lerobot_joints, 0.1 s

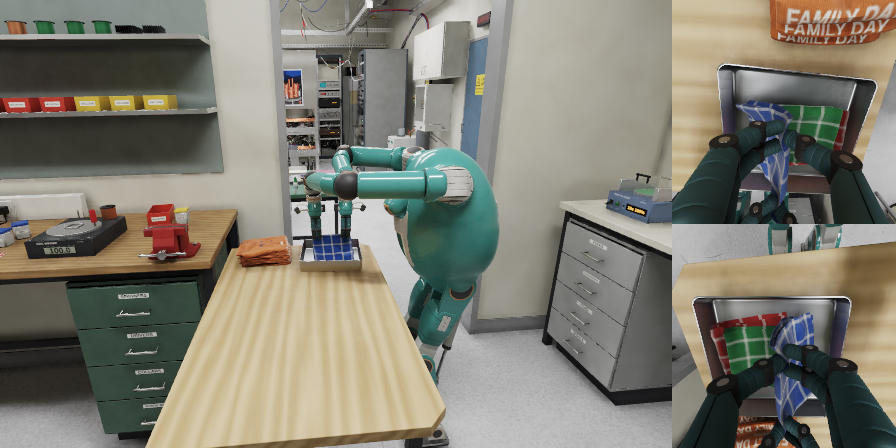R joints 91 50 -80 124 85 -82 3, 344 -88 122, 4 -1 -100, -1 100 -1, 0, tips 0 -6 142, 12 7 145, -12 6 144. L joints 99 16 -81 68 -85 82 -18, 458 -93 120, -4 -2 -100, 0 -100 2, 0, tips 0 7 143, 12 -7 144, -12 -9 144. Torso joints 481. Base. Camera 449 1390 668, -4 -95 -32, -100 5 -2
{"right_j1.pos": 90.5, "right_j2.pos": 50.3, "right_j3.pos": -80.2, "right_j4.pos": 124.0, "right_j5.pos": 85.1, "right_j6.pos": -82.1, "right_j7.pos": 2.7, "right_grip.pos": 0, "right_thumb_x.pos": 0.0, "right_thumb_y.pos": -6.0, "right_thumb_z.pos": 142.3, "right_index_x.pos": 11.5, "right_index_y.pos": 6.7, "right_index_z.pos": 144.6, "right_middle_x.pos": -11.5, "right_middle_y.pos": 5.9, "right_middle_z.pos": 143.9, "left_j1.pos": 98.9, "left_j2.pos": 15.7, "left_j3.pos": -80.7, "left_j4.pos": 68.1, "left_j5.pos": -84.7, "left_j6.pos": 82.4, "left_j7.pos": -18.1, "left_grip.pos": 0, "left_thumb_x.pos": 0.0, "left_thumb_y.pos": 7.4, "left_thumb_z.pos": 142.7, "left_index_x.pos": 11.5, "left_index_y.pos": -7.2, "left_index_z.pos": 144.3, "left_middle_x.pos": -11.5, "left_middle_y.pos": -8.6, "left_middle_z.pos": 144.4, "t1.pos": 481.5, "forward.pos": 0.0, "left.pos": 0.0, "turn_left.pos": 0.0}

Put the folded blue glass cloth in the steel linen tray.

{"right_j1.pos": 89.3, "right_j2.pos": 52.0, "right_j3.pos": -81.0, "right_j4.pos": 124.9, "right_j5.pos": 83.9, "right_j6.pos": -81.7, "right_j7.pos": 1.7, "right_grip.pos": 0, "right_thumb_x.pos": 0.0, "right_thumb_y.pos": 17.0, "right_thumb_z.pos": 128.0, "right_index_x.pos": 11.5, "right_index_y.pos": -13.2, "right_index_z.pos": 134.4, "right_middle_x.pos": -11.5, "right_middle_y.pos": -11.9, "right_middle_z.pos": 134.6, "left_j1.pos": 98.6, "left_j2.pos": 13.3, "left_j3.pos": -80.8, "left_j4.pos": 65.6, "left_j5.pos": -85.1, "left_j6.pos": 81.6, "left_j7.pos": -18.4, "left_grip.pos": 0, "left_thumb_x.pos": 0.0, "left_thumb_y.pos": -16.4, "left_thumb_z.pos": 127.5, "left_index_x.pos": 11.5, "left_index_y.pos": 11.0, "left_index_z.pos": 135.2, "left_middle_x.pos": -11.5, "left_middle_y.pos": 11.2, "left_middle_z.pos": 134.5, "t1.pos": 481.5, "forward.pos": 0.1, "left.pos": 0.2, "turn_left.pos": 0.0}
